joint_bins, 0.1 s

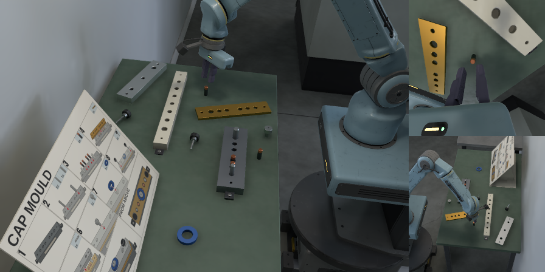R joints -15 32 -30 109 22 51 83, 554 -35 67, 11 13 -99, 73 -69 -1, 20. Torso joints 295. Camera 470 983 724, 6 -75 -66, -99 -12 5

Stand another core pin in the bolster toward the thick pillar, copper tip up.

128 129 129 128 130 126 128 71 128
